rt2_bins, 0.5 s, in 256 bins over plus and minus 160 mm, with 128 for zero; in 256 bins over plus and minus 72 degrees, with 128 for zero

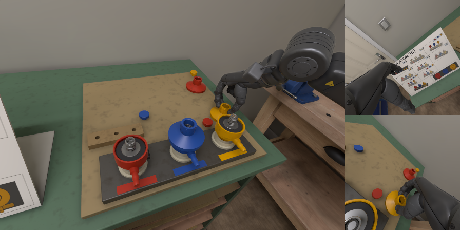R 479 -336 52, 0 0 -100, 99 14 0, 26, tips 15 24 124, 24 64 126, 6 66 125, -10 40 66, -22 39 60. L 329 400 333, 0 0 -100, -100 0 0, 96, tips 15 12 123, 21 -106 124, 4 -106 125, -13 -107 122, -28 -104 102. Base. Head -22 30. Camera 204 -34 343, 66 -32 -68, -36 -93 9

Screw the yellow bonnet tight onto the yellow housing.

0 128 128 127 128 128 128 231 129 135 127 127 127 127 128 124 128 128 128 124 128 128 124 128 128 128 128 128 128 0 128 128 128 128 128 128 128 128 128 128 128 128 128 128 128 128 128 128 128 128
